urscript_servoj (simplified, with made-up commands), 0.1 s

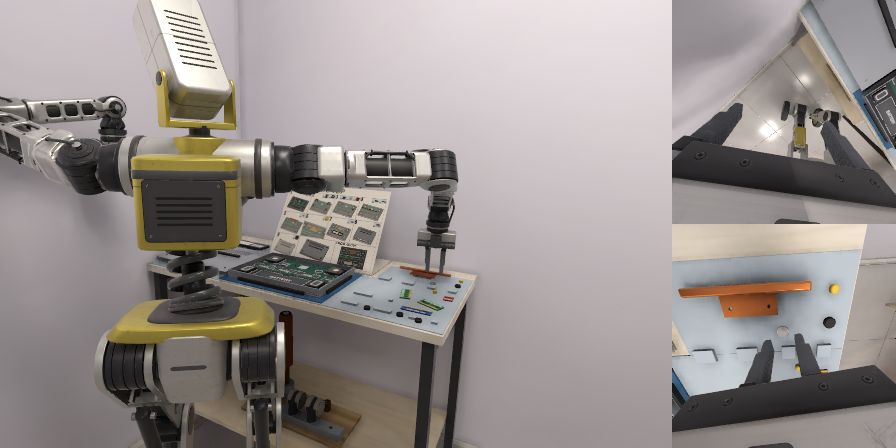R joints 62 95 -87 75 99 -67 5, 287 -636 51, 0 0 -100, -44 -90 0, 30. L joints 131 65 -112 113 -68 98 -133, 370 290 294, 0 0 -100, 0 -100 0, 110. Torso joints 366. Base. Camera -816 -156 427, 97 -15 -20, -15 -99 3
right: servoj([1.0898, 1.6514, -1.5207, 1.3099, 1.7232, -1.1667, 0.0886])
right: rq_move(185)
left: servoj([2.2915, 1.1344, -1.9544, 1.9805, -1.1934, 1.7106, -2.3255])
left: rq_move(0)
set_torso([0.366])
set_base([0.000, 0.000, 0.0000])

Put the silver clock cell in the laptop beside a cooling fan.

right: servoj([1.0591, 1.6188, -1.5501, 1.2752, 1.7459, -1.1097, 0.0761])
set_base([0.000, 0.000, 0.0001])
